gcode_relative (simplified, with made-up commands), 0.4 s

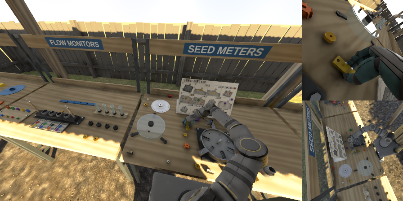R 531 -16 13, 0 4 -100, -9 99 4, 20, tips 13 22 104, 20 55 105, 5 55 105. Base. Head 11 41. Camera 23 174 669, 74 14 -66, 18 -98 0

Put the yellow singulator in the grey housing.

G91 G1 X5.2 Y8.1 Z12.2 A0.0 B0.0 C-5.0 S4.3
M100 (index) -0.4 -2.3 -0.3
M100 (middle) 0.1 -2.3 -0.3
